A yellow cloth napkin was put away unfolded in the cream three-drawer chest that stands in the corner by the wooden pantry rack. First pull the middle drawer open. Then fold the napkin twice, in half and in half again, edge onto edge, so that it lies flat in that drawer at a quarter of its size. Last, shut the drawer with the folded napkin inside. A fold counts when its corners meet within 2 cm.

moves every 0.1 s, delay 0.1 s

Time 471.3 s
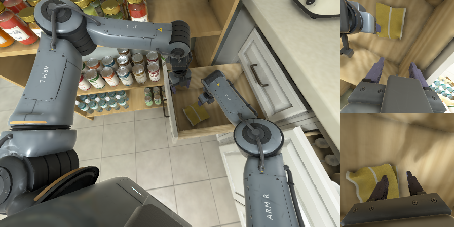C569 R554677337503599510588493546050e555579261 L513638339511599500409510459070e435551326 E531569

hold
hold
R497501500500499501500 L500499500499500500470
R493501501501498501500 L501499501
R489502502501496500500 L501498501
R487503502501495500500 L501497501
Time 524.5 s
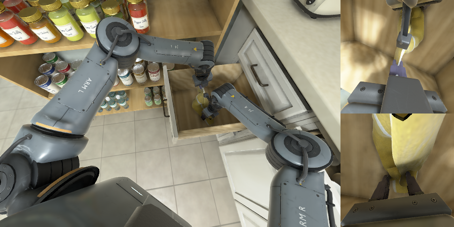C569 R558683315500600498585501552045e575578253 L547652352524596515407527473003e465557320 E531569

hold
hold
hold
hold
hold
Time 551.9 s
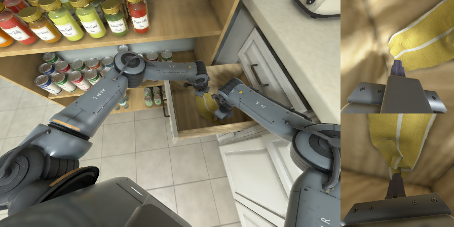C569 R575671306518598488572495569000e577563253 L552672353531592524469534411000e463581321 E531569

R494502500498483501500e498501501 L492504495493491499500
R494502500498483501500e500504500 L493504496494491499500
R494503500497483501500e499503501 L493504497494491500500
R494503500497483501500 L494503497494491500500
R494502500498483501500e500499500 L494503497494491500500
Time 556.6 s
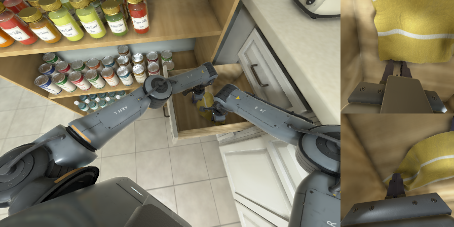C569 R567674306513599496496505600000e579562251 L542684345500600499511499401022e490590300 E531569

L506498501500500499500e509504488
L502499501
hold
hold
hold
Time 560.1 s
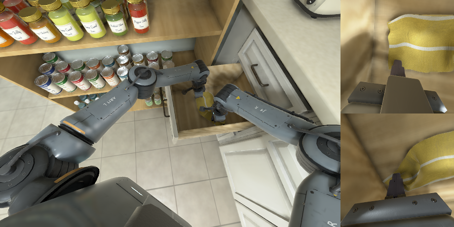C569 R567674306513599496496505600000e579562251 L547684352518598509512507401000e473590314 E531569

L506505501
L508502502500500499500
L510502503500500498500
L510502502
L509502501501500499500
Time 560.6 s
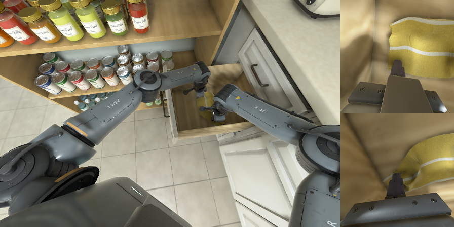C569 R567674306513599496496505600000e579562251 L551685354521597509512507401000e479591310 E531569

L507502501
L504502500
hold
L500502499
hold
L499502499
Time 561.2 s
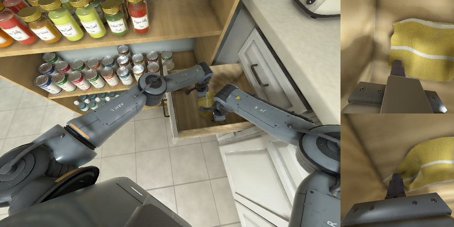C569 R567674306513599496496505600000e579562251 L553685354521597510512508401000e481591307 E531569

L496502499
L492502498
L487502497499500502500
L483502497
L483502496499500502500
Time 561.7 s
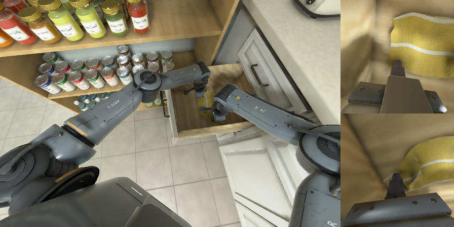C569 R567674306513599496496505600000e579562251 L548685353520598509512507401000e475591312 E531569

L482502497
L482502497500500502500
L483501497499500503500
L487498497
L491494495499500502536e495492506
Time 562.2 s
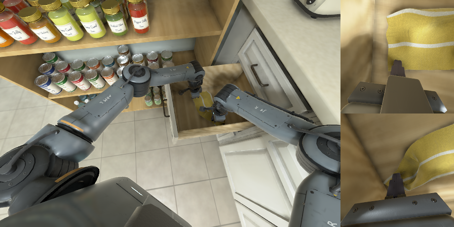C569 R567674306513599496496505600000e579562251 L540685352516598508511506401000e466590317 E531569

L492494491498500504500
L492496486496500507500
L490500481493500509500
L489501479493500509500
L490501482495500508500
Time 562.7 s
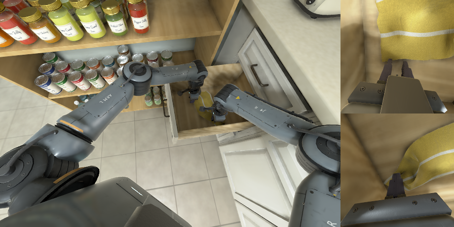C569 R567674306513599496496505600000e578562251 L535683343504600500511499401036e470588316 E531569

L492501488496500506500
L497500494
hold
L500500500
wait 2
R500503500 L501501500
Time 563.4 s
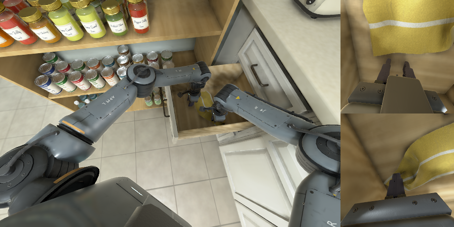C569 R567674306513599496496505600000e579562251 L533683340499600496511496401036e472588315 E531569

R500506500499500499500 L503501499
R501509500499500497500 L506501497
R501511501500500496500 L507501497
R500511501500500497500 L506502497
R500510501500500498500 L505502498
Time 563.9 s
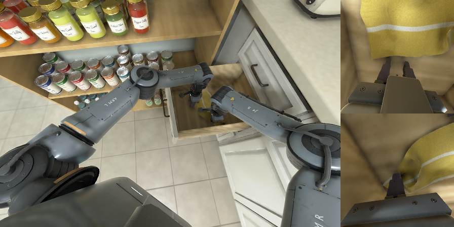C569 R567679306517598495496506600000e575566254 L536684339499600496511496401036e475588313 E531569

R501510500 L503503499
R501509500500500499500 L501503500
R500508500 L500503500
R499507500 L500503500
R500506500 L500503500
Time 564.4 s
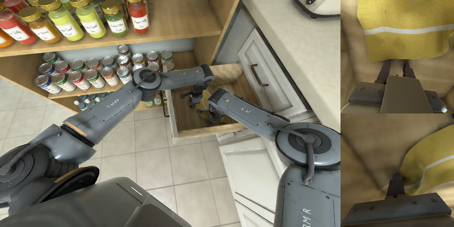C569 R567684306519598495496506600000e573569254 L537686339499600496511496401036e477589311 E531569

R500505500 L500503500
hold
hold
L499503499
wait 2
R500497501
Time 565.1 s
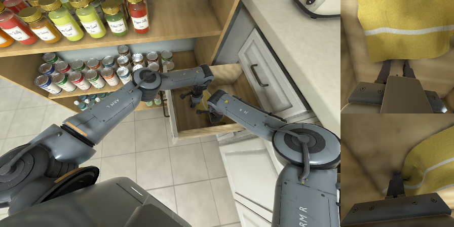C569 R567685306519598495496506600000e573570255 L537686339499600497511497401036e477589311 E531569

R500495502
R501495505
R502497508e497504501
R502500507e498508502
R501504504e498509501
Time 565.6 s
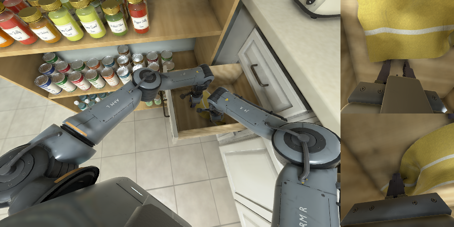C569 R568683309518598495496506600000e572571255 L537685339499600497511497401036e477589311 E531569

R500505502e498508502
R500505501
R500503500
R500501499
hold
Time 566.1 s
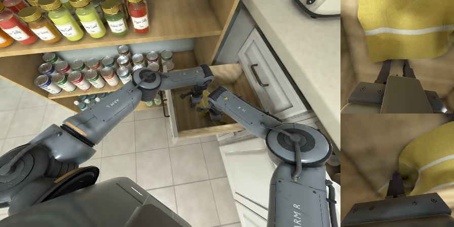C569 R568685310519598495496506600000e572573255 L537685339499600497511497401036e477589311 E531569

hold
L498503501
L496503502
L494503505
L492503507
L492503507
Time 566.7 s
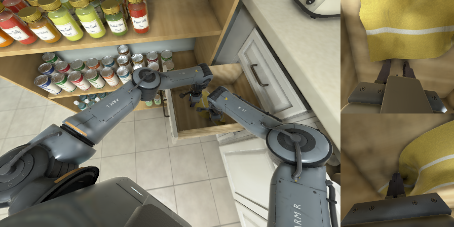C569 R568685310519598495496506600000e572573255 L535685341499600497511497401036e476589312 E531569

L492503507
L493503505
L494503504
hold
hold
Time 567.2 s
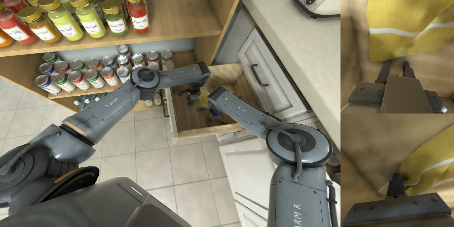C569 R568685310519598495496506600000e572573255 L534685344499600497511497401036e475589312 E531569

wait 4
R499498499 L497502499
R499495499 L497500499
R499492500500501500500 L497498500e502496501
R500491500500503500540 L499496500e502495501
R501491500501509500540 L501496499e501497501
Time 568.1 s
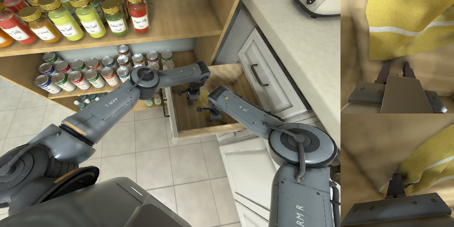C569 R567682310518598495497506600000e572571255 L533685344499600496511497401036e475588313 E531569

R501493499502514500540 Le500499501
R501495499502516500540
R502495498502518501537 L499500499
R501495499502518501500
R502495499502518500500 L500500499
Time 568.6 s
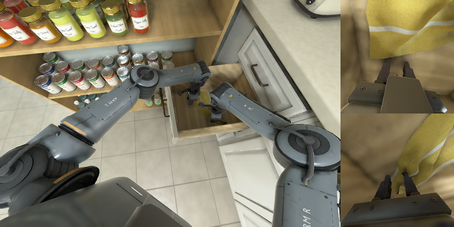C569 R568679309516598493526502597049e575572254 L533684343499600496511496401036e474588313 E531569

R502494499503518500500
R502494499503518500500 L500500499
R501495500502518500500 L500500498
R501495500502518500500
R501494499502518500500
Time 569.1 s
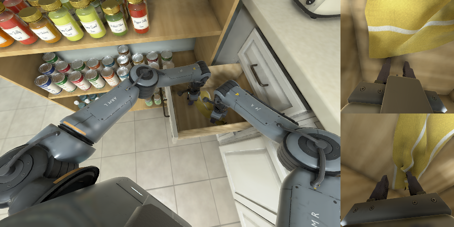C569 R569676309514599493558498582050e578572252 L533684343499600496511496401036e474588314 E531569

R502495499502517500500 L500500499
R502496499502514500500
R501497499502510501500 L500500499
R500499500501505500500
R500500500500501500500
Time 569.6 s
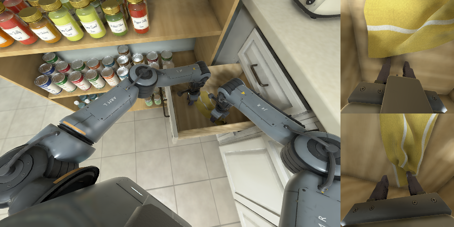C569 R570673308512599493577495564050e581572250 L533684342499600496511496401036e473588314 E531569

hold
hold
L502498502500500499540
L503496505500500498500
L505494509501500497500
